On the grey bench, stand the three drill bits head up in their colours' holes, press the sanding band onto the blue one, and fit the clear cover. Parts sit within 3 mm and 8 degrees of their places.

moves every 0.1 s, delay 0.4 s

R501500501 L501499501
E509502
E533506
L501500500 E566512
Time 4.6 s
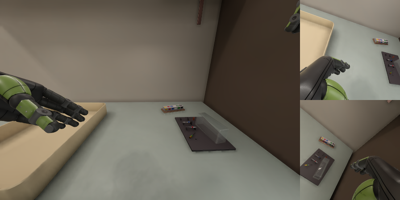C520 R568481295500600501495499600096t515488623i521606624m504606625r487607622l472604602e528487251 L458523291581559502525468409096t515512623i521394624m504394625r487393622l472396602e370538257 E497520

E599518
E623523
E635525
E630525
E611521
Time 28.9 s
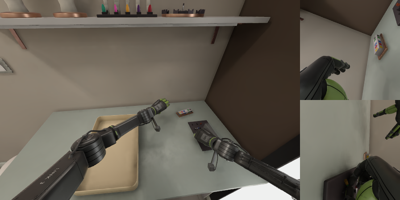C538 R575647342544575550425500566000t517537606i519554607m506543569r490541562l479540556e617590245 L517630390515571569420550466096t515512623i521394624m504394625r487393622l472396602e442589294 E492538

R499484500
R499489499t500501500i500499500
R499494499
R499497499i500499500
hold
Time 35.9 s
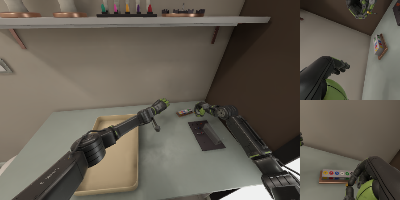C538 R570628377465591523509479597000t517537606i519553607m507544568r490541561l479540555e599605270 L517630390515571569420550466096t515512623i521394624m504394625r487393622l472396602e442589294 E492538

R499508521499513519500
R499508515499510515500
R499506509499507510500
R499503505500504506500
R499501502500502503500
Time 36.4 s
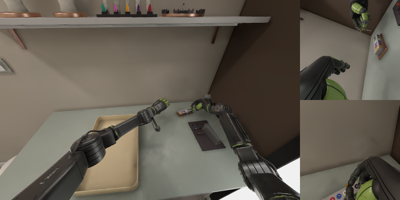C538 R569629395434568533542496591000t517537606i519553607m507544568r490541561l479540555e586608280 L517630390515571569420550466096t515512623i521394624m504394625r487393622l472396602e442589294 E492538

R499500500
hold
hold
R499498498500500500500
hold
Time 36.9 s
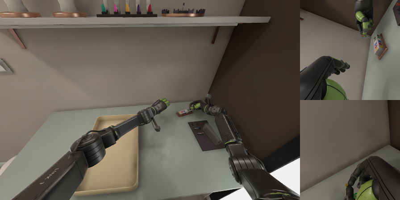C538 R568632401427556540551506586000t517537606i519553607m507544568r490541561l479540555e581608284 L517630390515571569420550466096t515512623i521394624m504394625r487393622l472396602e442589294 E492538

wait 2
R499499499500503500500
R499500498500507501500
R498501497501511501500
R499501497501515501500
R498502497501517501500
R498501498501518501500
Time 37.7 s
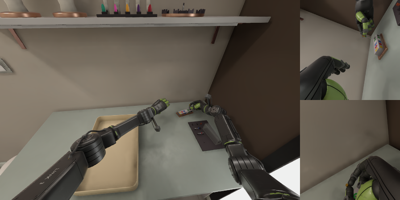C538 R568632401428555542554507584000t517537606i519553607m507544568r490541561l479540555e581608284 L517630390515571569420550466096t515512623i521394624m504394625r487393622l472396602e442589294 E492538

R498501498501518501500
R498502498500517501500
R499501498500512501500
R499500498500508500500
R500500498
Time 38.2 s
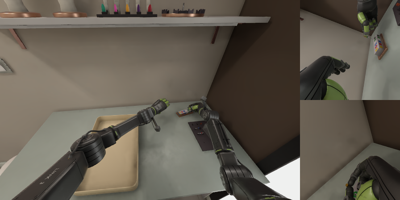C538 R569634401442553562576507565000t517537606i519553607m507544568r490541561l479540555e573616279 L517630390515571569420550466096t515512623i521394624m504394625r487393622l472396602e442589294 E492538

R499499499500502500500
hold
R499498499
hold
hold
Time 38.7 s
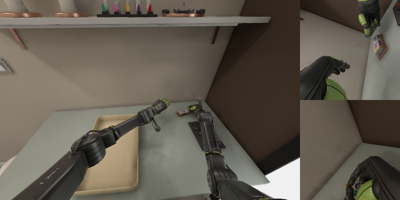C538 R569635401452552571585508552000t517537606i519553607m507544568r490541561l479540555e562620278 L517630390515571569420550466096t515512623i521394624m504394625r487393622l472396602e442589294 E492538

R499500499
R500501499
R500503499
R500504498
R500506498
R499506499
R499504499
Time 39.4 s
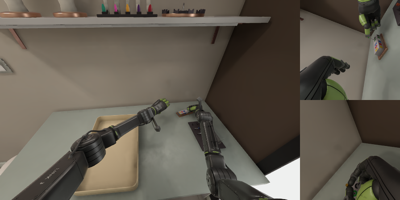C538 R569635401453552571585508551000t517537606i519553607m507544568r490541561l479540555e561620278 L517630390515571569420550466096t515512623i521394624m504394625r487393622l472396602e442589294 E492538

R499503499
hold
hold
hold
Rt500501500i500499500
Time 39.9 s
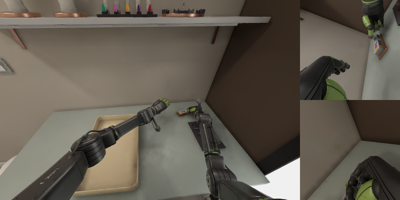C538 R569639401453552571585508551000t517537606i519553607m507544568r490541561l479540555e561621278 L517630390515571569420550466096t515512623i521394624m504394625r487393622l472396602e442589294 E492538

Rt500499500i500499500
Rt500498500i500502500
Rt500495501i499505500
Rt500498500i499506500m500500502r500500501l500499501
Rt500499500i499505500r500500502l500499502
Rm500500502l500499503
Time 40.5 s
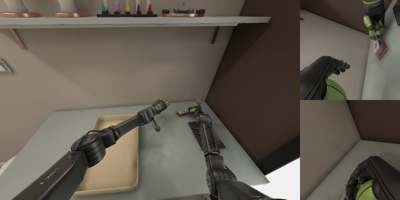C538 R569639401453552571585508551000t517537606i519553607m507544568r490541561l479540555e561621278 L517630390515571569420550466096t515512623i521394624m504394625r487393622l472396602e442589294 E492538

Rm500500502r500500502
R499497499m500500502r499500502l500500502
R499494499m500500502
R499488498m500500502r500500502
R499483498
R498478495m500500502r500499501
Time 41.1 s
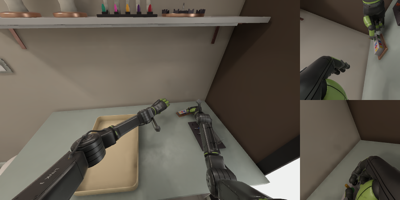C538 R569639401453552571585508551003t517534606i518560607m507544570r491541563l479539558e561621278 L517630390515571569420550466096t515512623i521394624m504394625r487393622l472396602e442589294 E492538

R496474492e503501498
R495477490e503502496
R496483491
R497489494
R498494497
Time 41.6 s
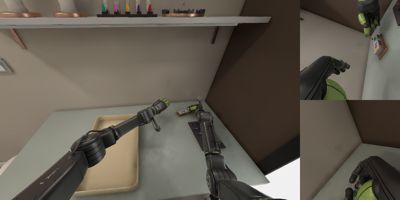C538 R569634401453552571586508551003t517534606i518560607m507544573r490541566l478539559e561621278 L517630390515571569420550466096t515512623i521394624m504394625r487393622l472396602e442589294 E492538

hold
hold
Ri500500501
Rt501496505i499505507
Rt500484515i497518516
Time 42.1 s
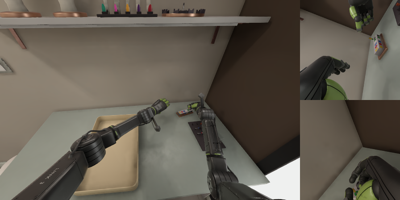C538 R567625397453552571586508551003t517534606i518560607m507544574r490540566l478539559e562621276 L517630390515571569420550466096t515512623i521394624m504394625r487393622l472396602e442589294 E492538

Rt501471518i496535516
Rt500462512i499535509
Rt499470503i501526500
Rt497482498
hold
hold
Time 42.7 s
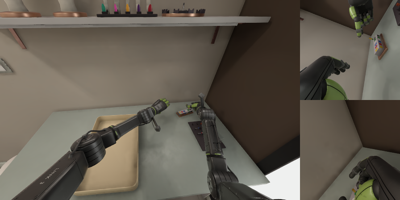C538 R567625397453552571586508551038t518512623i514588626m507544574r490540566l478539559e562621276 L517630390515571569420550466096t515512623i521394624m504394625r487393622l472396602e442589294 E492538

R503497495t499510501i499495501
R506494490499501499500t499516501i499489501
R512492483497502498500t500515501i500487501
R517491476495503498500t500511500i500487500
R522490468493504497500i500494500
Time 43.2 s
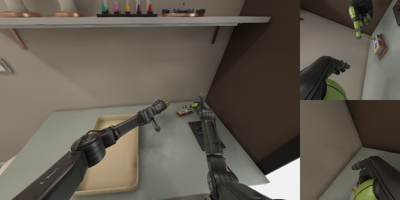C538 R567625397453552571585508551071t515488623i516605624m507544574r490540566l478539559e562621276 L517630390515571569420550466096t515512623i521394624m504394625r487393622l472396602e442589294 E492538

R525490462491505495500i500494500
R525490459490505495500t500506500i500496500e518502483
R523492457490505495500t500501500i500499500
R520494455489505494500i500499500
R517495452488505492500t500498500
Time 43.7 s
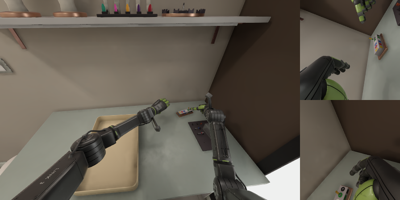C538 R577622385459560569589509546044t515507624i515588625m507544574r490540566l478539559e565623271 L517630390515571569420550466096t515512623i521394624m504394625r487393622l472396602e442589294 E492538

R513497451488505492500
R509500452489505492500e511502478
R506502457490505492500e510501479
R504503465491504493500
R501502477494503496500
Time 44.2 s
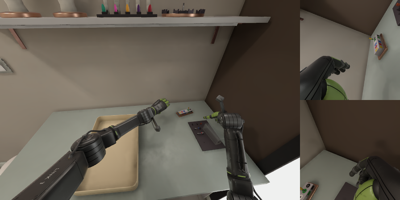C538 R589620361473577558593506535041t515509624i515585625m507544574r490540566l478539559e573625260 L517630390515571569420550466096t515512623i521394624m504394625r487393622l472396602e442589294 E492538

R500501486496501497500
R499501493
R499500496499500499500
R499499497
hold
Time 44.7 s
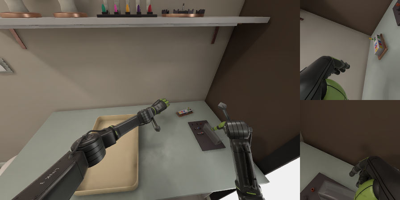C538 R592622343485586548596501528041t515509624i515585625m507544574r490540566l478539559e577626250 L517630390515571569420550466096t515512623i521394624m504394625r487393622l472396602e442589294 E492538

hold
hold
R499502501
R498506503
R497511505
R497515507
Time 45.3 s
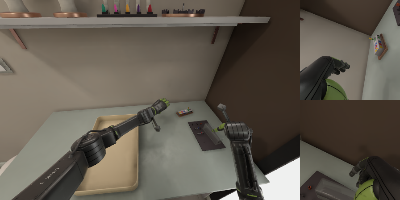C538 R592622341487587547596500527041t515509624i515585625m507544574r490540566l478539559e577626249 L517630390515571569420550466096t515512623i521394624m504394625r487393622l472396602e442588294 E492538

R497517508499500500500
R498517507
R498513503
R499509500
R499505499
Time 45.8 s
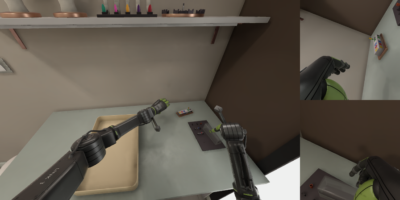C538 R591628344487588546596500527041t515509624i515585625m507544574r490540566l478539559e575627249 L517630390515571569420550466096t515512623i521394624m504394625r487393622l472396602e442589294 E492538

hold
R499500499
hold
Rt500504500i500495500
hold
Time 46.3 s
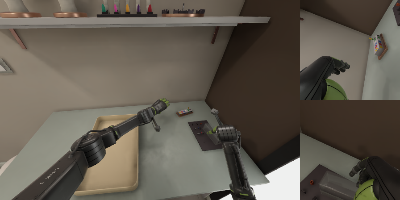C538 R591634346487588546596500527041t515509624i515585625m507544574r490540566l478539559e574628248 L517630390515571569420550466096t515512623i521394624m504394625r487393622l472396602e442589294 E492538

Rt500504500i500495500
Rt500504500i500495500
Ri500495500
Rt500503500i500495500
Rt500504500i500495500
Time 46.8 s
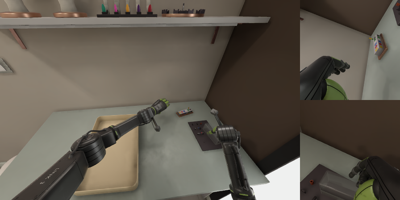C538 R591635346487588546596500527036t515512624i515581625m507544574r490540566l478539559e573628247 L517630390515571569420550466096t515512623i521394624m504394625r487393622l472396602e442589294 E492538

Rt500504500i500495500
Rt500504500i500495500
Rt500504500i500495500
Rt500505500i500495500
Rt500501500i500499500
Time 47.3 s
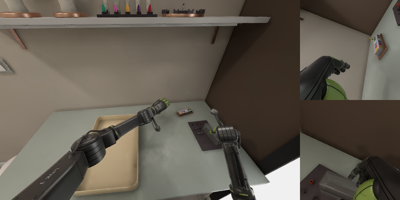C538 R591635346487588546596500527027t515517624i515573625m507544574r490540566l478539559e573628247 L517630390515571569420550466096t515512623i521394624m504394625r487393622l472396602e442589294 E492538

Rt500505499i500495499m500500499r500500499
Rt501510498i501491497m500500497r500500497l501500498
Rt501512498i501489497
Rm500500497r500500497l501501497
R499497499t501512498i502488498m500500497r500500497
R499496499m500500497l501500498
R499491499m500500497r500500497l500500498e505498503
R499485499
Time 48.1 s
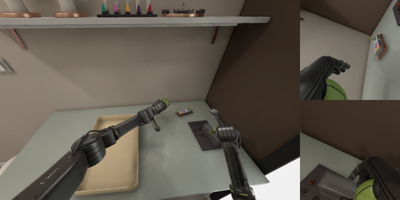C538 R591635346487588546596500527021t515520624i515569625m507544572r490540564l479539558e573628247 L517630390515571569420550466096t515512623i521394624m504394625r487393622l472396602e442589294 E492538

R499482499m500500497r500501497l500500498
R500483499
R500488499i501489497m500500497r500501498l500501498
R499494499
Rm500501498r500501498l500501498
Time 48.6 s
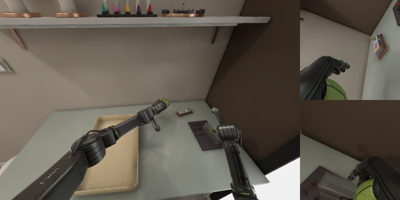C538 R591632346487588546596500527021t515520624i516568626m507544567r490540560l479540554e575627249 L517630390515571569420550466096t515512623i521394624m504394625r487393622l472396602e442589294 E492538

hold
hold
R498497500500499500500r499502499
R495496501499497500500
R489495505498492500500
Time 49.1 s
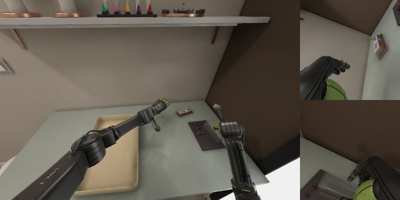C538 R591627346487588546596500527021t515520624i516568625m507545563r490541556l478541551e575626251 L517630390515571569420550466096t515512623i521394624m504394625r487393622l472396602e442589294 E492538

R483496508497487501500
R476497511496482501500
R471498513495478501500
R468499513494475501500
R467500512495474501500e510491515
R466500510496473501500
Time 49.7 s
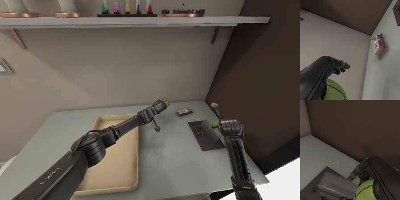C538 R586626348481589541592502538021t515520624i516568625m507545563r490543556l478541551e577625254 L517630390515571569420550466096t515512623i521394624m504394625r487393622l472396602e442589294 E492538

R466501509497472501500
R467501507498472501500
R467501506499473502500
R468502504500473502500
R470503503501474502500
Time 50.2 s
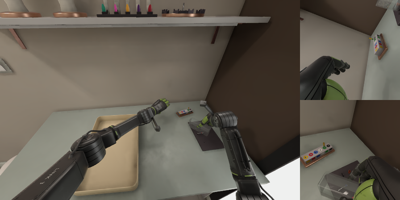C538 R571627354468592523570507571021t515520624i516568625m507545563r490543556l478541551e581621261 L517630390515571569420550466096t515512623i521394624m504394625r487393622l472396602e442589294 E492538

R471504502502474503500
R472504501503474504500
R473505501504474505500
R475506501505475505500
R479507500506479504500
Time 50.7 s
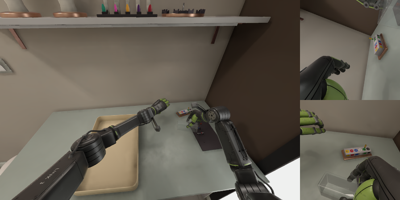C538 R552629357460591499521510597021t515520624i516568625m507545563r490543556l478541551e582618267 L517630390515571569420550466096t515512623i521394624m504394625r487393622l472396602e442589294 E492538

R484507499505483504500
R489507499503489503500
R493506500502494502500
R497505499
R499503499501499500500
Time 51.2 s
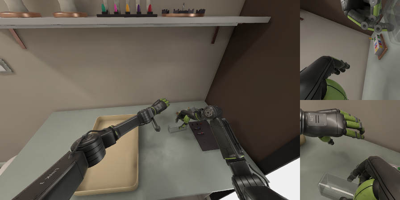C538 R538632358457589486475503597021t515520624i516568625m507545563r490543556l478541551e581617271 L517630390515571569420550466096t515512623i521394624m504394625r487393622l472396602e442589294 E492538

hold
R499500499
hold
Rt501509498i501492498
Rt500503500i500497500
